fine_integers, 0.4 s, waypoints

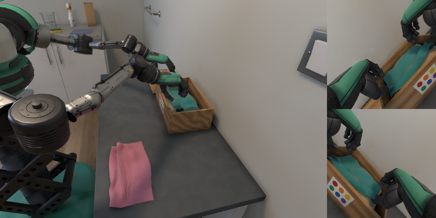R 668 -106 921, 34 -1 -94, 92 22 33, 27, tips 15 26 124, 21 68 125, 4 68 125, -12 69 121, -28 71 109. L 674 75 923, 35 0 -94, -90 28 -33, 27, tips 15 -26 124, 21 -68 125, 4 -68 125, -13 -69 122, -28 -70 109. Base. Camera 452 -741 1312, 21 80 -56, 97 -24 2
66819,-10588,92109,17844,22201,3078,2740,1517,2567,12404,2069,6806,12490,390,6807,12521,-1223,6873,12125,-2770,7057,10934,67441,7499,92283,-17111,22729,-3116,2739,1477,-2555,12424,2090,-6798,12528,413,-6790,12527,-1251,-6879,12192,-2765,-7033,10912,0,0,0

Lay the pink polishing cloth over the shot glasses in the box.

64766,-10729,94713,18012,22411,2770,2757,1538,2521,12403,2071,6813,12488,370,6895,12534,-1220,6880,12122,-2762,7068,10932,65334,7363,95030,-17213,23007,-2927,2761,1473,-2567,12424,2090,-6807,12490,454,-6856,12513,-1248,-6886,12188,-2763,-7024,10952,13,1,-3
